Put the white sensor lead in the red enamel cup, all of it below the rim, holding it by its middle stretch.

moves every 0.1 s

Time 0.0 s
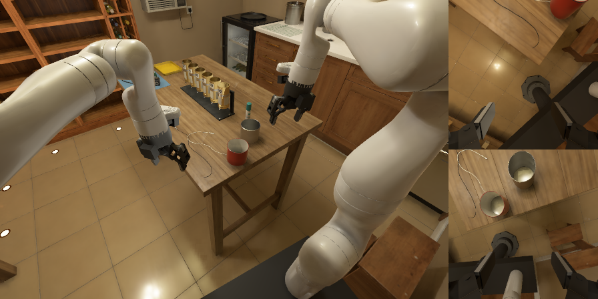C544 R547600390490599505595508529086e550514308 L455614355508600504594493467086e427530276

R500500500500500500496
R495502502501498501500
R487505506502496502488
R477510511504492503500
R467514516506489504485
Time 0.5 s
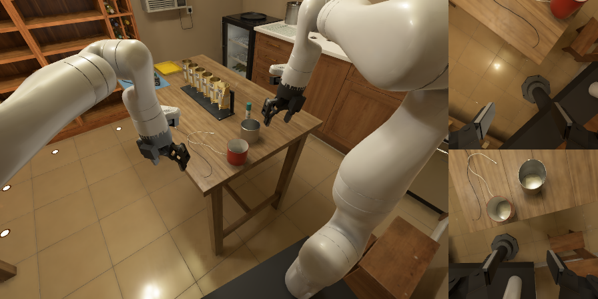C544 R539603394486599509592510538071e549514309 L455614355508600504594493467086e427530276

R460516518507487505500
R457517519508486505490
R457517520508486506500
R457517519508486506490
R458517520508486506500
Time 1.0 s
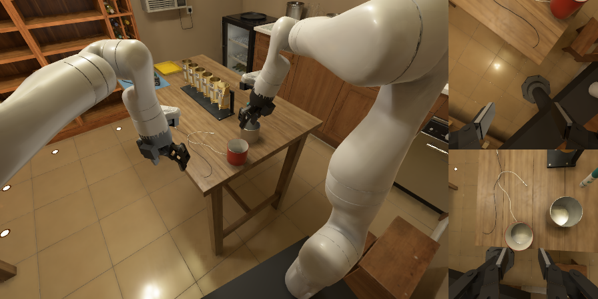C544 R516613405474595517577511562048e544516315 L455614355508600504594493467086e427530276

R457517519508486506489
R458518520508486506500
R458517520508486506490
R458517520508486506500
R457518519508486507497
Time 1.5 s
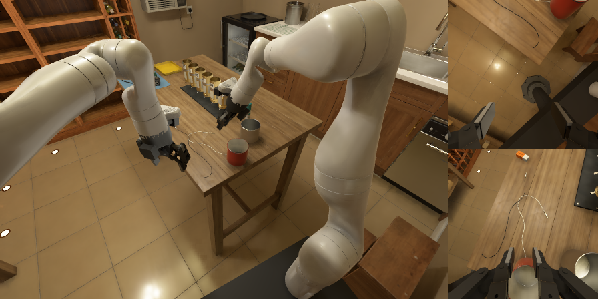C544 R492622416459589520557507582029e538520327 L455614355508600504594493467086e427530276

R459519519507487506500
R462520519506489505500
R463520518506490505500e487514526
R465521517506491505497
R468519514505492504500
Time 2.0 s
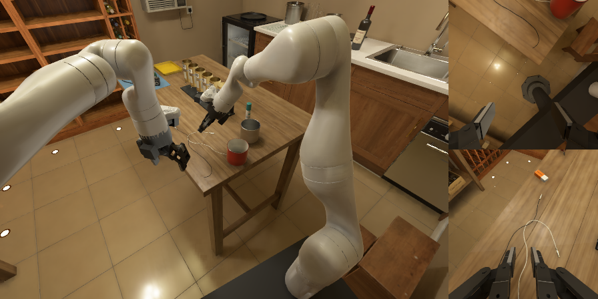C544 R472634425448583520538502592026e532528342 L455614355508600504594493467086e427530276

R477515511504495503500
R487508507502497502500
R495503503
hold
hold
R499501500 L499500501500500500493
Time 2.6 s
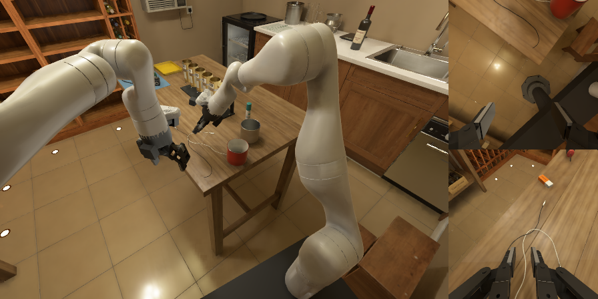C544 R467637428446582519534501594026e530531348 L455614355508600504594493467086e427530276

R498509501 L496502508503500500500
R496520501 L491505518506499499478
R494532501500500500500 L484508529509498498500
R493535502 L480511538512497498465
R495531501 L478512544513497497500
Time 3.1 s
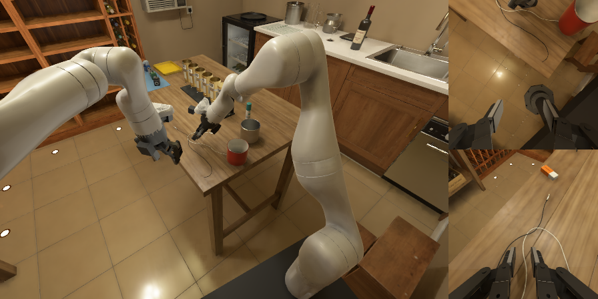C544 R465649429446582520534500594026e528536354 L449618367510598517595496469057e424530277

R497522501 L477512545514498497475
R498514501 L475512545515497498500
R500511500500500500475 L477512545515497497476
R501507500 L478513545515497497500
L477512545515497498476
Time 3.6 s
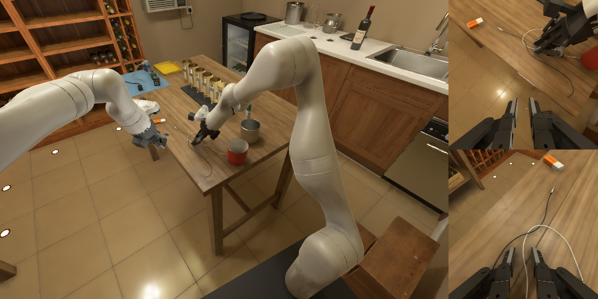C544 R464655429445581520534500594026e528539357 L437624392514590542596498474017e418532283

L480513546515497498500
L481514547514497497500
R500508500 L488515545511498498500
L495515544510499498500
L502515544509499498500
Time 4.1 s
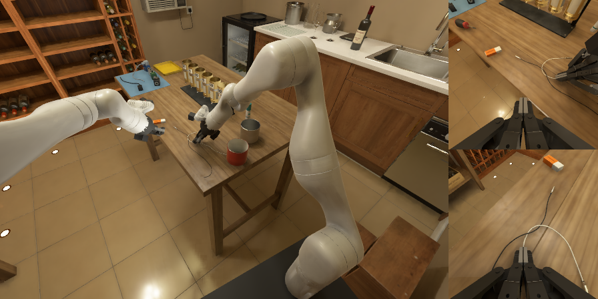C544 R464655429445581520534500594000e528539358 L430632417515578561597499477000e412541295

L502518544507498499500
L504517544507499499500
L506517544507499499500
L505517543506499499500
L506517541506499499500
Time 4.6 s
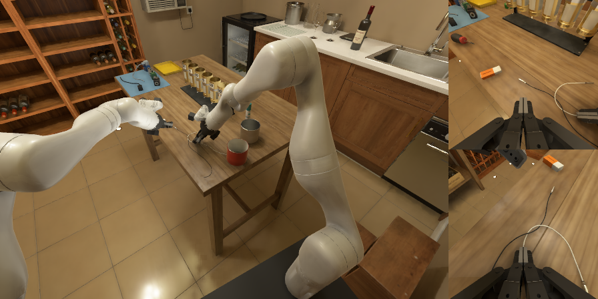C544 R464655429445581520534500594000e528539357 L432641440515570570598500479000e414560310

L504513534506499499500
L503510525504499499500
L502504514
hold
hold
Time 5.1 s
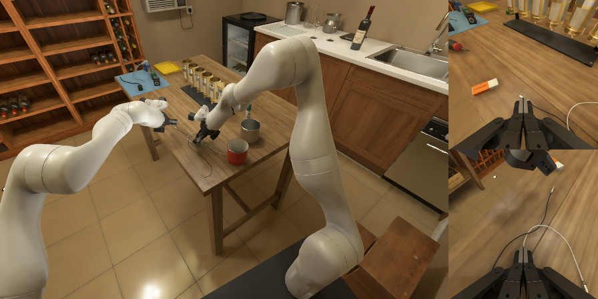C544 R464655429445581520534500594000e528539357 L433645451515566574598500481000e415572317

L501501500501500500500
hold
hold
L501504506
L501510511
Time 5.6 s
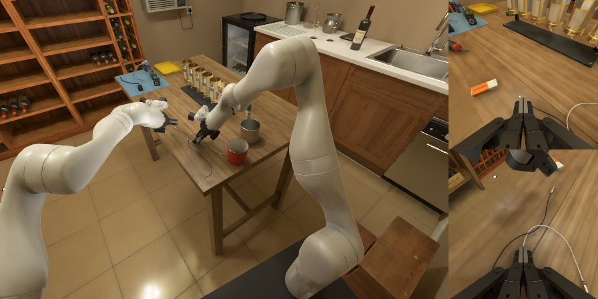C544 R464655429445581520534500594000e528539358 L434645453515565574598500481000e415573317

L502518514
L503518515
L503513511
L501509505
L500509502
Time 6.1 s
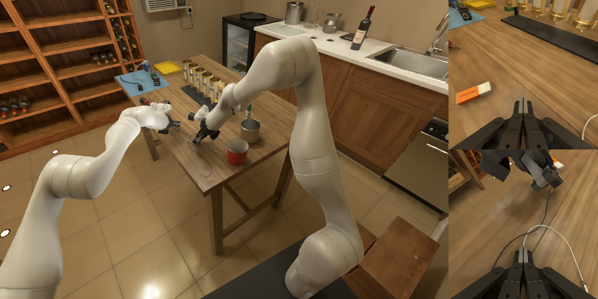C544 R464655429445581520534500594000e528539357 L435653458515566574598500481000e416585322

L500509501
hold
hold
hold
R500499496499501500500
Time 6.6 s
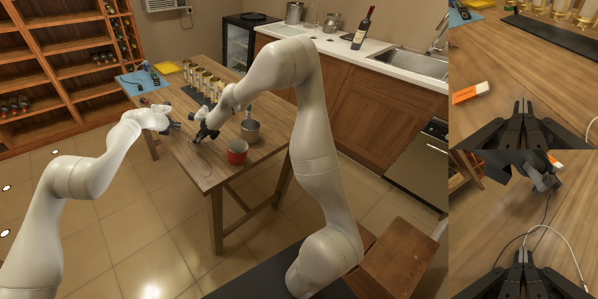C544 R464655429445581520534500594000e528539358 L435654459515565574598500481000e416585323

R499490491499502499500
R497482479500504499500e496482473
R496477470501506500500e497476463
R500481464500508500500e501476460
R502483463500509499500
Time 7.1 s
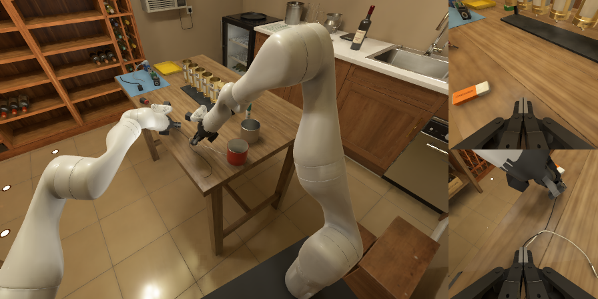C544 R463647417447581525543500590000e528530343 L435654459515565574598500481000e416585322

R504484463500509499500
R507485463499508499500
R513485465499509499500
R516486466500509499500
R521486469500509499500
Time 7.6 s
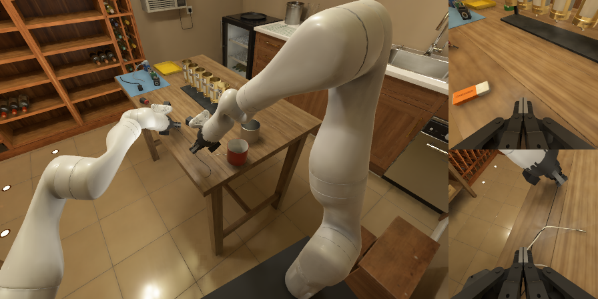C544 R468639397453582533558500582000e533519321 L435654459515565574598500481000e416586322

R524487473499509499500
R526487478499509499500e516491463
R526489482499509499500e515493467
R525491487499508499500e518495475
R522493492500507499500
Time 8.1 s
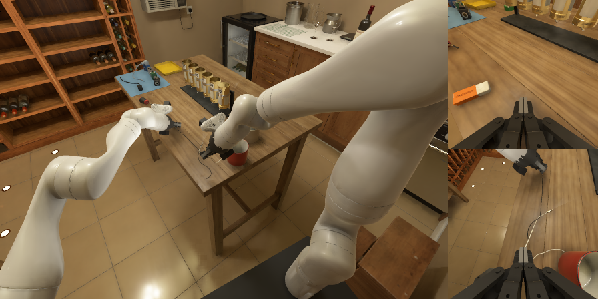C544 R482632385459583539571501571000e544514302 L435654459515565574598500481000e416586322

R516496496500505499500
R507498499
hold
hold
hold
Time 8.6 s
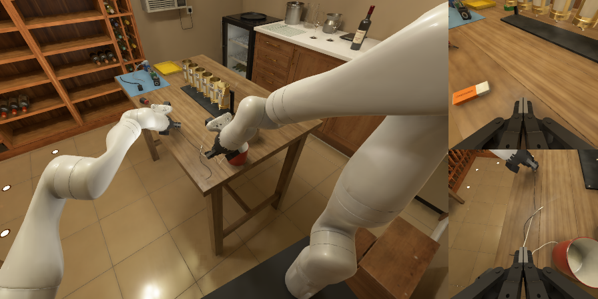C544 R486631383462583541574501568000e548514299 L435654459515565574598500481000e416585322

hold
hold
R508497499500501500500
R518493498500502499500
R526487501500504500500
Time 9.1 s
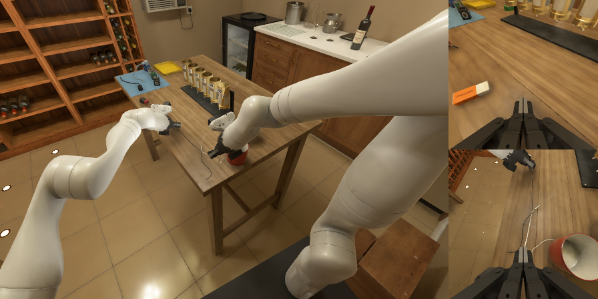C544 R490629383463583541575500567000e552513298 L435654458515565574598500481000e416585322

R527483507500506500500
R524481519499507499500
R514481531499507499500
R504484539499508499500
R497486542500508499500 L499504499
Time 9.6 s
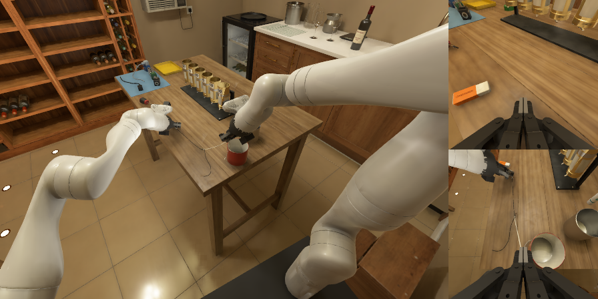C544 R500620393468583545582501558000e554513297 L435654459515565574598500481000e416585322

R493486538500507499500
R493483531500506500500
R495477520500504500500
R498473509500503500500
R499471502501502500500
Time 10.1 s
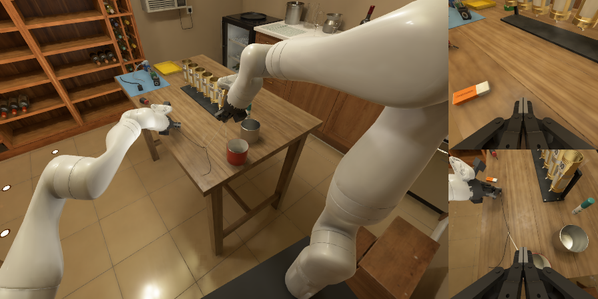C544 R497608409474584547588500548000e545514302 L435654458515565574598500481000e416585322

R499471501
R501470500500501500500
R502470499499502500500
R505467499500502500500
R507464498500502500500
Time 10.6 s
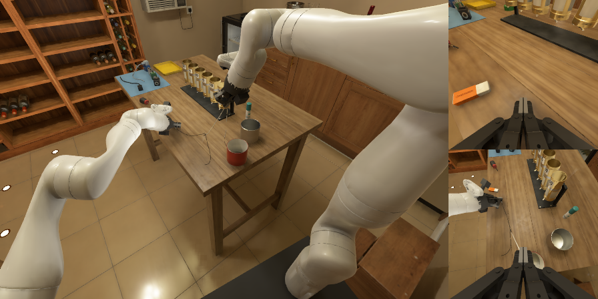C544 R498591408475584549589500545000e551513299 L435654458515565574598500481000e416585322

R511468496500502500500
R513477495499502499500
R516484495
R517488494500501500500
R518491494
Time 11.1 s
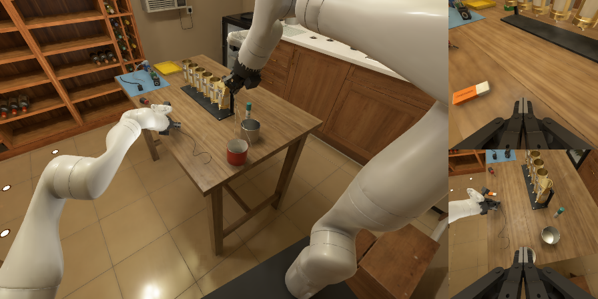C544 R506579406477584549591500542000e559513295 L435654458515565574598500481000e416585322

R515493495
R510496497
hold
hold
hold
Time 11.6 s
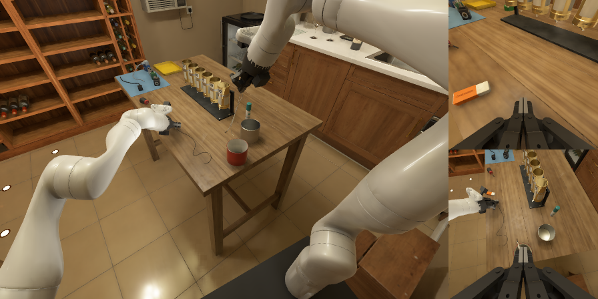C544 R511577404477584549591500542000e563513294 L435654458515565574598500481000e416585322

hold
hold
hold
hold
hold
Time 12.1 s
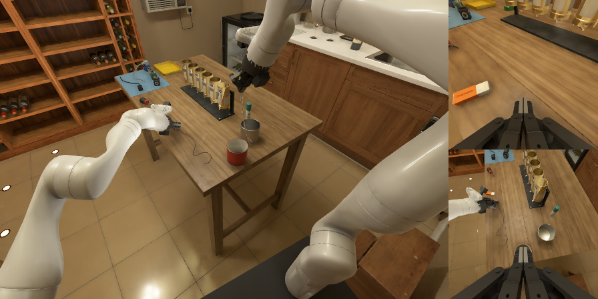C544 R511577404477584549591500542000e563513294 L435654458515565574598500481000e416585322

hold
hold
hold
hold
hold
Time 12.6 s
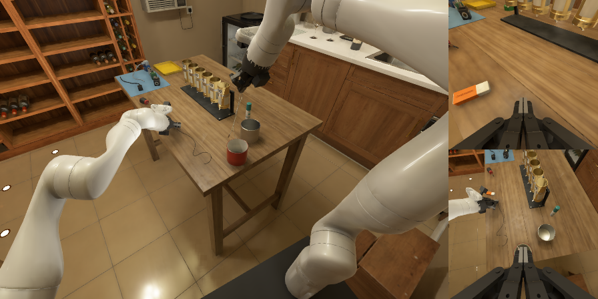C544 R511577404477584549591500542000e563513294 L435654458515565574598500481000e416585322

hold
hold
hold
hold
hold
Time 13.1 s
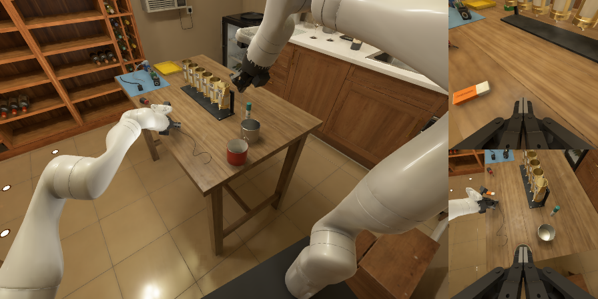C544 R511577404477584549591500542000e563513294 L435654458515565574598500481000e416585322

hold
hold
hold
hold
hold
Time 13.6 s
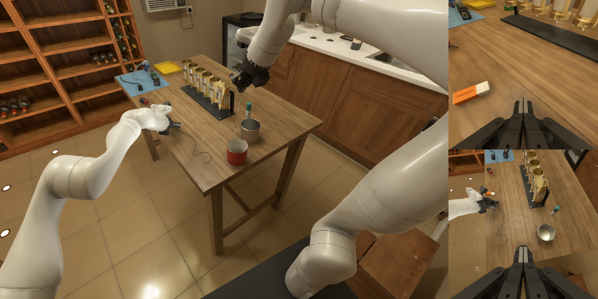C544 R511577404477584549591500542000e563513294 L435654458515565574598500481000e416585322

hold
hold
hold
hold
hold
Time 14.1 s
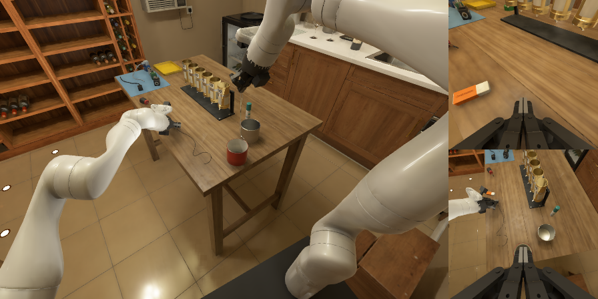C544 R511577404477584549591500542000e563513294 L435654458515565574598500481000e416585322

hold
hold
hold
hold
hold
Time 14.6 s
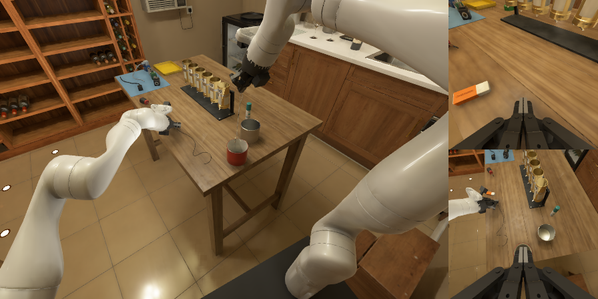C544 R511577404477584549591500542000e563513294 L435654458515565574598500481000e416585322

hold
hold
hold
hold
hold
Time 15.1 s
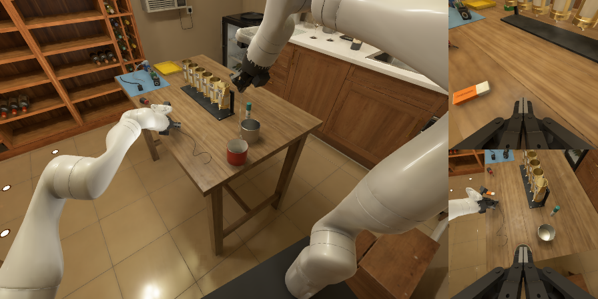C544 R511577404477584549591500542000e563513294 L435654458515565574598500481000e416585322

hold
hold
hold
hold
hold
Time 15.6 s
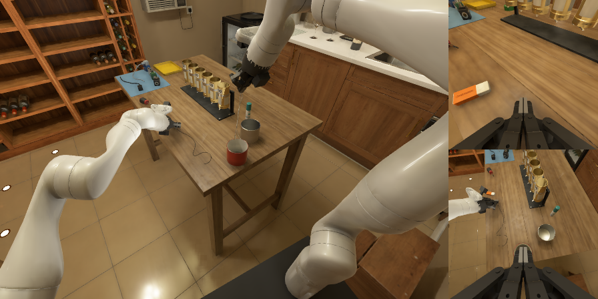C544 R511577404477584549591500542000e563513294 L435654458515565574598500481000e416585322

hold
hold
hold
hold
hold
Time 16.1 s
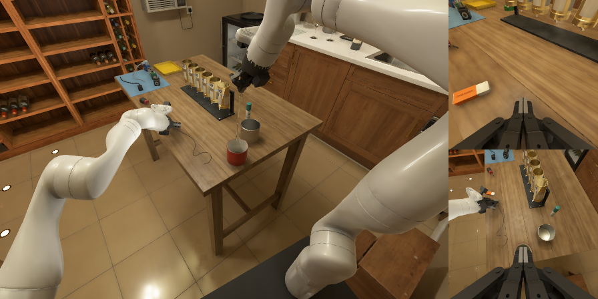C544 R511577404477584549591500542000e563513294 L435654458515565574598500481000e416585322

hold
hold
hold
hold
hold
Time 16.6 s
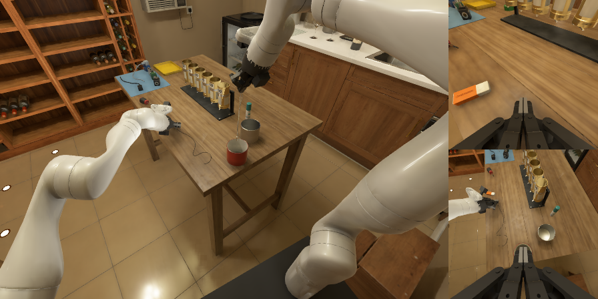C544 R511577404477584549591500542000e563513294 L435654458515565574598500481000e416585322

hold
hold
R500510499 L499495497
R499522499 L498485495499500500510
R499532499 L498472491499500500510
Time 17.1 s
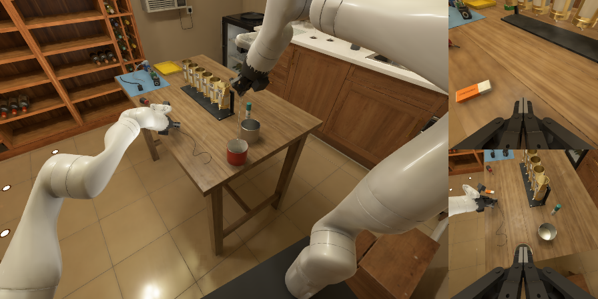C544 R510581404477584549591500542000e563513294 L434652457515566574598500481000e416583321

R498538500 L497464487498500501540
R494539503500501500500 L497460479495500501540
R488536507499501499500 L496463473493500501540
R480532502 L494462470493500501540e504467482
R476527494499500500500 L495461471492500501540e504472483
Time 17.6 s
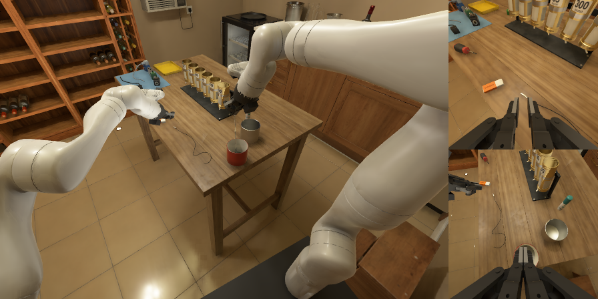C544 R506599406478585548591500541000e554513298 L432634447514571569598500481015e417564313

R485520480 L497468475493500501540
R501514470 L497479483495500502540
R519511472500500500500 L498492491497500501537
R530512482e535502491 L500497498
R535515496499500500500e522502496
